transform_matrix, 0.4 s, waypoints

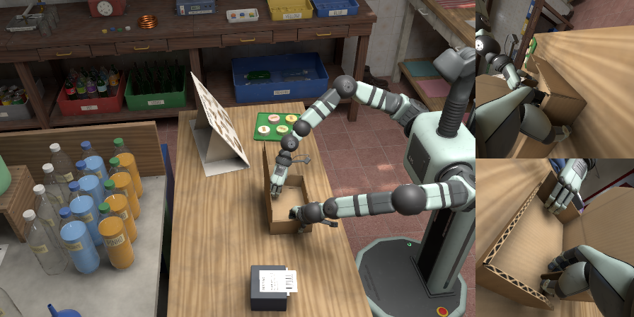R 621 -77 836, 12 -6 -99, 47 88 1, 19, tips 12 23 105, 18 57 105, 4 54 106, -11 54 102. L 579 110 843, 23 1 -97, 0 100 1, 34, tips 12 -16 104, 17 -61 105, 3 -65 105, -11 -67 102. Base. Camera 831 1120 2069, -4 -75 -65, -99 9 -5
right matrix: -0.871 0.475 0.124 0.621 0.471 0.880 -0.059 -0.077 -0.137 0.007 -0.991 0.836; gripper: 0.019; thumb: 0.012 0.023 0.105; index: 0.018 0.057 0.105; middle: 0.004 0.054 0.106; ring: -0.011 0.054 0.102
left matrix: -0.972 0.005 0.235 0.579 0.006 1.000 0.006 0.110 -0.235 0.007 -0.972 0.843; gripper: 0.034; thumb: 0.012 -0.016 0.104; index: 0.017 -0.061 0.105; middle: 0.003 -0.065 0.105; ring: -0.011 -0.067 0.102
base: 0.000 0.000 0.000

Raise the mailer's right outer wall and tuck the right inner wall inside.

right matrix: -0.871 0.476 0.122 0.621 0.472 0.880 -0.061 -0.078 -0.137 0.005 -0.991 0.834; gripper: 0.007; thumb: 0.014 0.032 0.103; index: 0.018 0.053 0.104; middle: 0.004 0.051 0.105; ring: -0.011 0.051 0.102
left matrix: -0.990 0.025 0.136 0.583 0.032 0.998 0.048 0.103 -0.135 0.052 -0.989 0.840; gripper: 0.042; thumb: 0.013 -0.012 0.104; index: 0.017 -0.067 0.105; middle: 0.003 -0.070 0.105; ring: -0.011 -0.072 0.102
